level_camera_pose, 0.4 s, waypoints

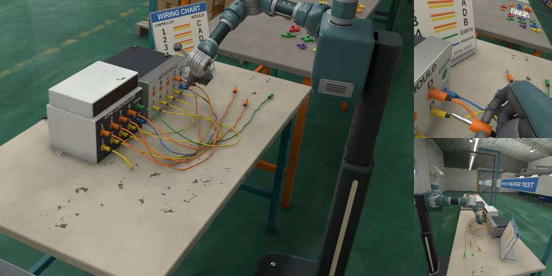R 9 972 1944, -32 91 25, 52 -4 85, 3, tips 18 33 106, 18 58 108, 6 45 62, -10 42 56, -22 42 51. Base. Camera 1948, 4 53 85, 100 -7 0
R502743736468591525552496585003t500500500i500500500m500500500r500500500l500500500 B500500500

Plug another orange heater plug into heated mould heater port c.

R494748738465591521544496590000t500513493i503487492l501499501
